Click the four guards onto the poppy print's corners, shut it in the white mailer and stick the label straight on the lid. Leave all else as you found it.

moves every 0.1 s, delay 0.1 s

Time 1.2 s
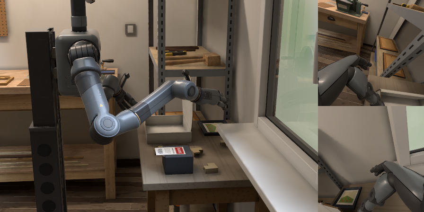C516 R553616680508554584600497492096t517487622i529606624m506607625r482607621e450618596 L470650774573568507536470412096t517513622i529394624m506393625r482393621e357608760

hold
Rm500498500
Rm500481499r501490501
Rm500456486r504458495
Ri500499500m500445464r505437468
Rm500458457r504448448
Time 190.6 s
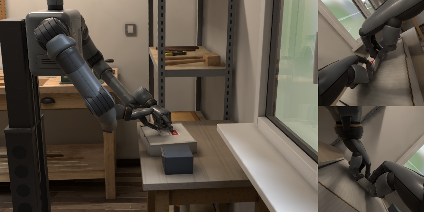C516 R498653703564576493576437514000t517541622i524554624m506554624r487550620e444600619 L506663719525593475434536566000t535423594i530390621m506460565r487462559e415588794

hold
hold
hold
L501500500
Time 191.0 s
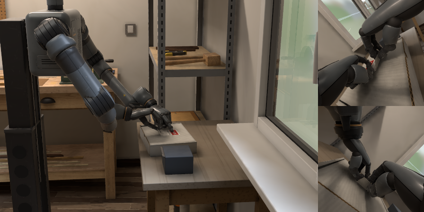C516 R498653704564576493576437514000t517541623i524554625m506554624r487550620e444600619 L506663719525593475433536566000t535423594i530390621m506460565r487462559e415588794

hold
hold
hold
L500501499
L500503500
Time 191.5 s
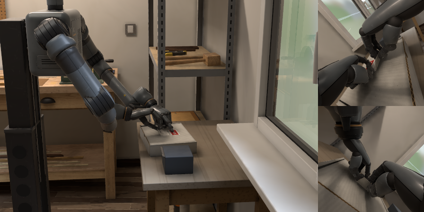C516 R498653704564576493576437514000t517541623i524554625m506554624r487550620e444600619 L506664719525593475434536566000t535423594i530390621m506460565r487462559e415588793

L500505500
L500506500
L500507500
L500506500500499500500
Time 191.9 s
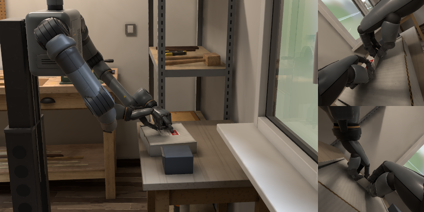C516 R498653703564576493576437514000t517541623i524554624m506554624r487550620e444600619 L506665719526593474434537565000t535423594i530387620m506460565r487462559e415589792

L500506500
Lt501500501
Li500503501
Lt501501502i500504501
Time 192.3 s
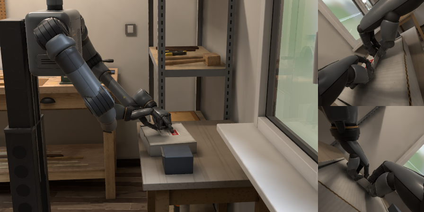C516 R498653703564576493576437514000t517541623i524553624m506554624r487550620e444600619 L506665719527593473434538565000t535422593i530387619m506460565r487462559e414590792

hold
L500505499i499506502
Lt500502502
Rt501505499i500496499m500497499
Rt500501500i500501500m500499500 L500506499i499506502
Rt500499500m500501500r500501500 Lt500503502i499507503
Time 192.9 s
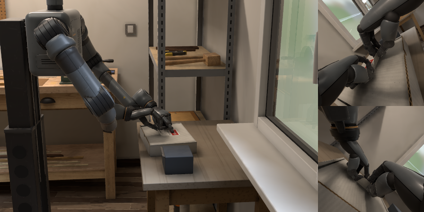C516 R498653703564576493576437514000t517541623i524554625m506554624r487550620e444600619 L506665719527593473434538565000t535422594i530387619m506460565r487462559e414590792

Rt500498500i500502500m500502500r500502500 Lt501503503
Rt500497500i500502500m500503500r500503500 L500507500
Rt500497500i500503500m500503500r500504500 Li499508503
Rt500493500i501506500m500505500r499509500
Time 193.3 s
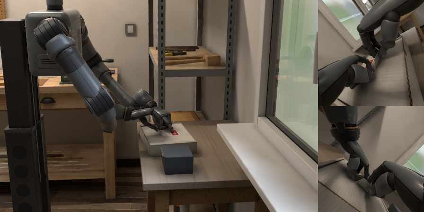C516 R498653703564576493576437514002t516538624i524556625m506557625r487553620e444600619 L507665719527592473434538565000t535422594i530388620m506460565r487462559e414590792

Rt501492500m500505500r499509501 Li499508503
Rt501493500 Li499509503
Rt501495499i500502500
Lt500503503
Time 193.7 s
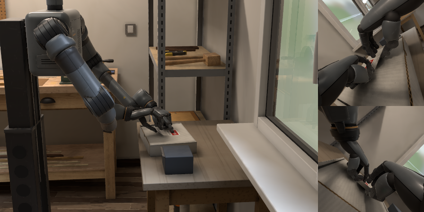C516 R498653703564576493576437513015t517530624i525561625m506562624r486562621e444600619 L507665719527592473434538565000t536423594i530389620m506460565r487462559e414590792

Li499509503
hold
Rt500501500 Li499509503
Rt500502501
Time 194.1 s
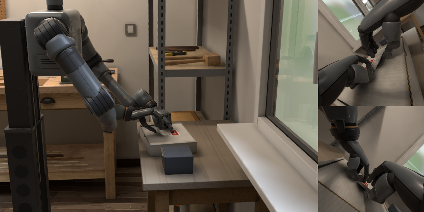C516 R498653703564576493576437513018t517528623i525562625m506562625r486562621e444600619 L507665719527592473434538565000t535423594i530389620m506460565r487462559e414590792

R500498501 Lt500502503
Rt500502501 Li499510503
Rt500502500
R501500500t500503500
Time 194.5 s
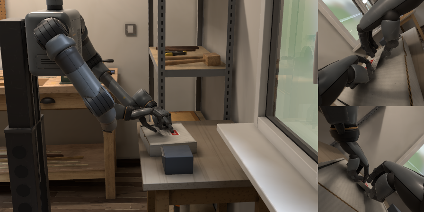C516 R498652704564576493576437514016t517529624i525562625m506562625r486562621e444600619 L507665719527592473434538565000t535423595i530389620m506460565r487462559e414590792

hold
hold
hold
Li499510504
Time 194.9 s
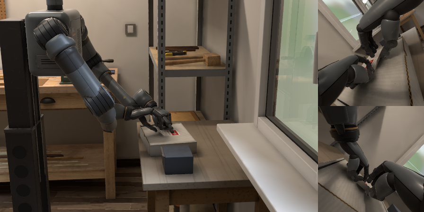C516 R498652704564576493576437514014t517532624i525562625m506562625r486562621e444600619 L507665719527592473434538564000t535423595i530390620m506460565r487462559e414590792

R502501500
Rt500500499
R502501500
Li499510503
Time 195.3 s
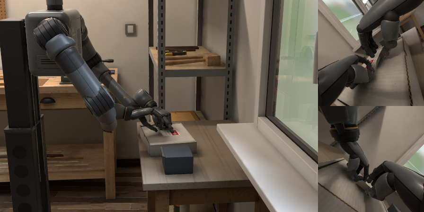C516 R498652704564576493576437514013t517532624i525562625m506562625r486562621e444600619 L507665719527592473434538564000t535423595i530390621m506460565r487462559e414591791

Lt500502501
hold
R498500500 Lt500501501i499509503
R496499499
R495499499
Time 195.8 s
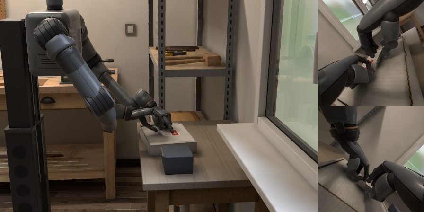C516 R498652703564576493576437513014t517531623i525562625m506562625r486562621e444600619 L507665719527592472434539564000t535423594i530390621m506460565r487462559e413591791

R493498499t499500500 L499507501i499509502
R492498499
R502500500 Li499509502
L500507501
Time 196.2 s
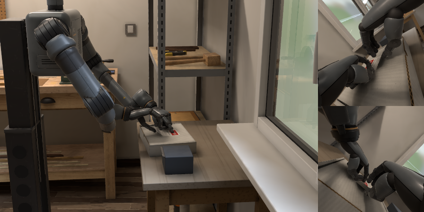C516 R496652703564576494576437514015t517531624i525562625m506562625r486562621e443600619 L506665719527592473434538565000t535423595i530390620m506460565r487462559e414590791

R503501501 Li499510503
hold
Li499510503
Lt500501501i499511503
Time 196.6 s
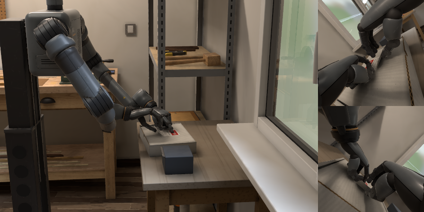C516 R497652703564576493576437513015t517531623i525562625m506562625r486562621e443600619 L507665718527592473434538565000t535423595i530390620m506460565r487462559e414590791

R501500500
R499499500 Li499511504
R497499499
R495500499
R495500499 Li499509503
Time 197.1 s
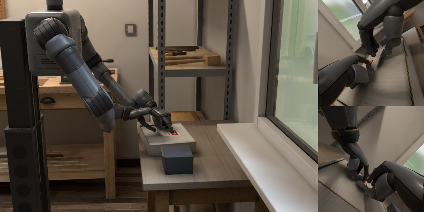C516 R496652703564576493576437513015t517531623i525562625m506562625r486562621e443600618 L507665718527592473434539565000t535423595i529391621m506460565r487462559e414591791

R496500499
R496500499
R495500499
R495500499
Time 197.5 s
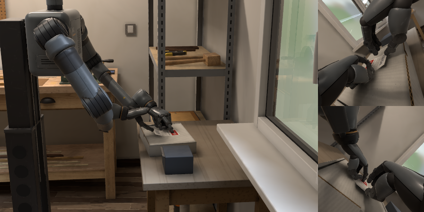C516 R493651703564576493576437513015t517531623i525562625m506562625r486562621e442601617 L507665718527592473434539564000t535423595i529391621m506460565r487462559e413591791

R496499499
R497500499
hold
hold
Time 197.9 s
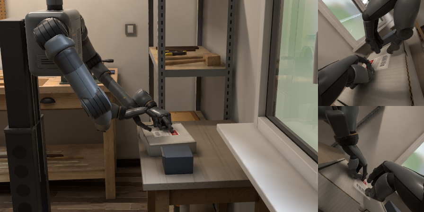C516 R491651702564576493576437514015t517531623i525562625m506562625r486562621e441601617 L507665718527592473434539564000t535423595i529391621m506460565r487462559e413591791

Lt500501500i499508503
hold
R497497499
R488493497 Lt500500501
R481487491e498499488
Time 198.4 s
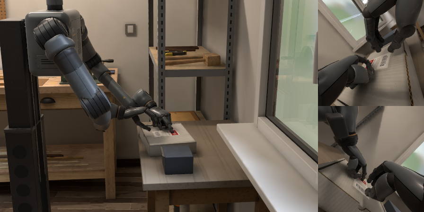C516 R488650702564576493576437514015t517531623i525562625m506562625r486562621e441601616 L506665719527592472434539564000t535423594i530390621m506460565r487462559e413591791

R480480484499500500500e500496481
R484478482
R488482484
R494489490
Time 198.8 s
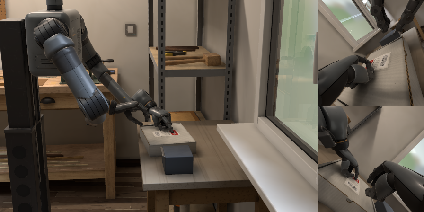C516 R480641695564576493576437514015t517531623i525562625m506562625r486562621e440599607 L506665719527592473434539564000t535423594i530390621m506460565r487462559e413591791

R499496496 L500508501
hold
hold
hold
L501503502504500503500t500501501
